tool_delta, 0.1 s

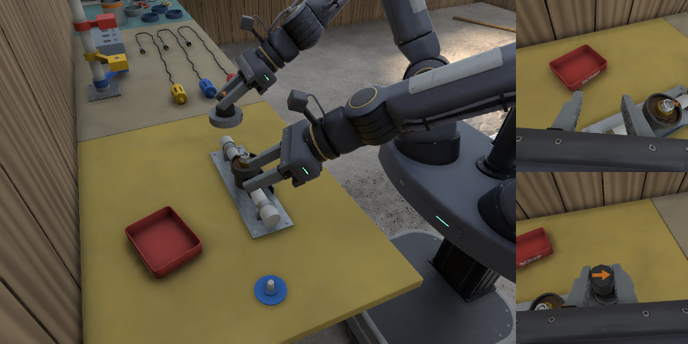R -85 377 690, -77 60 -22, -27 0 96, 27. L -15 403 468, -82 57 8, 10 0 99, 50. Base. Camera 544, -1 65 76, 100 2 0

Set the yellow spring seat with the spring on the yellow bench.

R503537504495500504491 L492556496493501505500 B500500500
